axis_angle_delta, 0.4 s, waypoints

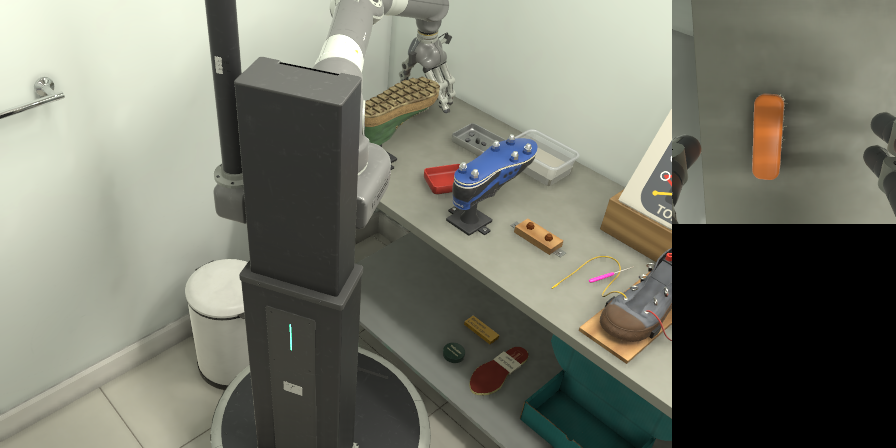R 828 10 84, 10 0 -100, -48 -88 -5, 140, tips 0 -83 177, 30 80 179, 0 80 179, -30 124 157. Base. Camera -1080 -454 1176, 72 28 -64, 37 -93 1

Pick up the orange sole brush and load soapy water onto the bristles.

position: 0.3 2.1 -1.6; rotation: 0.06 -0.05 -1.00 0.4; gripper: 11.3; thumb: 0.0 1.2 0.0; index: 0.0 -1.8 -0.1; middle: 0.0 -1.8 -0.1; ring: 0.0 0.0 0.0
base: 0.0 0.0 0.0
